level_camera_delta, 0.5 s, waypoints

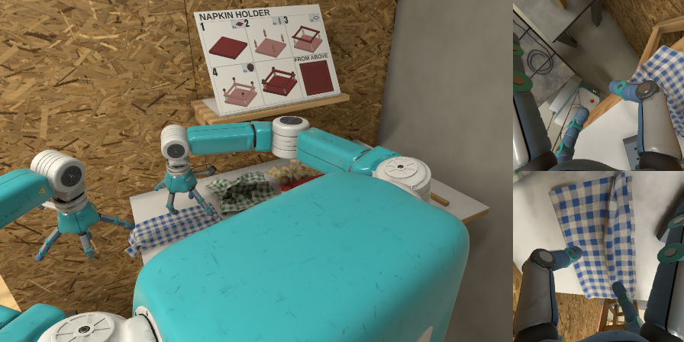R -232 519 760, -9 98 20, -47 13 -87, 56, tips 0 -35 123, 96 0 109, 0 35 123, -96 0 108. L -405 489 561, -8 99 14, -49 -16 85, 39, tips 0 26 123, 96 0 108, 0 -26 123, -96 0 109. Base. Camera 603, -2 49 87, 100 4 0

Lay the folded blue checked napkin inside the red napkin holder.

R457520499477563499499t500500500i501500499m500500500r500500500 L500500500500500500501t500500500i500500500m500500500r500500500 B500500500
